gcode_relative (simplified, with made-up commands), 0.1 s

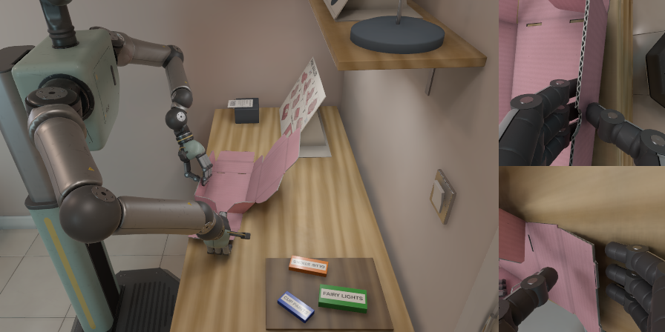R 424 -203 34, 12 62 -77, -19 -75 -63, 46, tips 0 -33 145, 23 31 147, 0 31 147, -23 31 146. L 361 65 52, 33 -43 -84, -89 15 -43, 0, tips 0 11 139, 23 -4 147, 0 -2 146, -23 0 145. Base. Camera 470 -1100 903, 4 82 -57, 100 -7 -4

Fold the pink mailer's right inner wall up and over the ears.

T1 G91 G1 X1.9 Y9.3 Z3.4 A0.0 B0.0 C0.0 S46.5
